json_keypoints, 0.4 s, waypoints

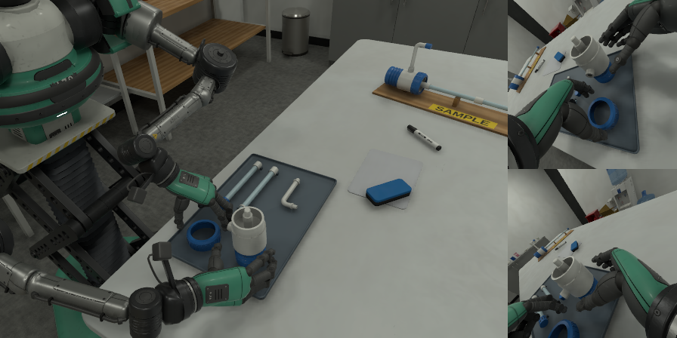R 575 -38 75, -27 90 -35, 96 29 0, 92, tips 15 -6 125, 21 101 126, 4 100 126, -12 101 122, -27 95 107. L 443 2 51, -1 0 -100, -87 -50 0, 84, tips 15 3 124, 24 -97 126, 6 -97 125, -10 -40 66, -21 -39 60. Base. Camera 858 -426 667, -42 66 -63, 86 51 -4
{"right": {"points": [607.5, -145.2, 116.4, 521.2, -54.0, 74.3, 628.0, -21.2, 74.9], "thumb": [15.2, -6.5, 124.5], "index": [21.0, 100.6, 125.9], "middle": [4.0, 100.0, 125.6], "ring": [-12.4, 100.6, 121.7], "little": [-27.3, 95.1, 107.0]}, "left": {"points": [443.3, 1.7, 171.0, 397.4, -24.0, 51.1, 487.8, 28.4, 50.8], "thumb": [15.2, 2.6, 124.3], "index": [23.7, -97.2, 125.7], "middle": [5.8, -96.6, 125.3], "ring": [-9.8, -40.1, 66.3], "little": [-21.0, -39.1, 59.9]}, "base": [0.0, 0.0, 0.000]}

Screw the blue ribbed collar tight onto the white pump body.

{"right": {"points": [592.2, -93.9, 96.6, 512.4, -0.8, 54.6, 606.2, 28.1, 55.1], "thumb": [15.2, 1.8, 124.4], "index": [21.0, 99.7, 125.9], "middle": [4.1, 92.6, 125.6], "ring": [-12.4, 92.1, 121.7], "little": [-27.4, 87.9, 109.2]}, "left": {"points": [442.5, 3.2, 145.3, 404.1, -19.4, 25.3, 481.0, 25.3, 25.3], "thumb": [15.3, -6.3, 124.3], "index": [23.7, -91.6, 125.7], "middle": [6.8, -88.1, 125.2], "ring": [-9.9, -39.8, 65.7], "little": [-21.5, -39.1, 59.8]}, "base": [0.0, 0.1, 0.000]}
